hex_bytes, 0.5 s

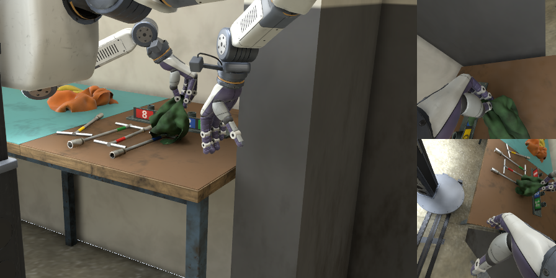R 42 337 1055, 25 92 -29, -56 39 73, 96, tips 15 -12 123, 21 106 124, 4 106 125, -13 107 122, -28 104 102. L -61 321 1388, 0 100 1, -98 0 -20, 0, tips 15 -38 125, 24 -50 126, 4 -48 126, -12 -47 121, -27 -49 109. Camera 439, 1 29 96, 100 -3 0

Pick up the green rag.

800800800800800800000800800800800800800800800800800800800800800800C9972E76880A81E6EEFFF800800800800800800800800800800800800800800800
